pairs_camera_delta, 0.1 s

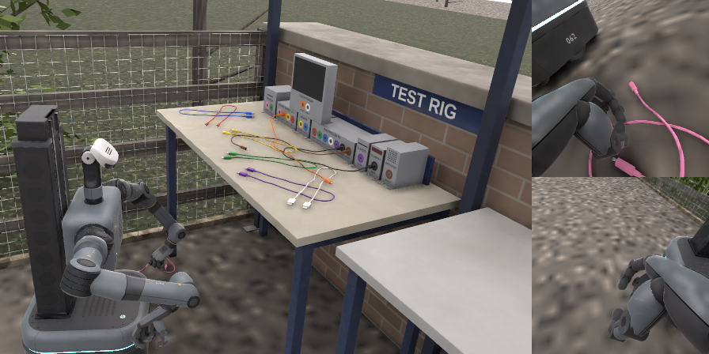R -371 551 1585, 4 100 -5, -100 4 8, 18, tips 17 22 108, 26 70 109, 6 44 75, -13 40 67. L -579 468 2605, -25 80 55, 58 -33 74, 0, tips 18 -37 108, 24 -50 109, 6 -44 68, -13 -40 60. Base. Camera 1568, 7 -91 -41

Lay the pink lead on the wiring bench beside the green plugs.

R: position x=+0 y=+0 z=+0 grip=+1 thumb thumb_x=+0 thumb_y=+0 thumb_z=+1 index index_x=+0 index_y=+0 index_z=+0 middle middle_x=+0 middle_y=+0 middle_z=+0 ring ring_x=+0 ring_y=+0 ring_z=+0 | L: position x=-3 y=-3 z=-3 rotation rx=+0.0 ry=+0.5 rz=+0.2 grip=+1 thumb thumb_x=+1 thumb_y=-12 thumb_z=-7 index index_x=-1 index_y=+12 index_z=-9 middle middle_x=+0 middle_y=+0 middle_z=-3 ring ring_x=+0 ring_y=-1 ring_z=-2 | base forward=+0 left=+0 turn_left=+0.0
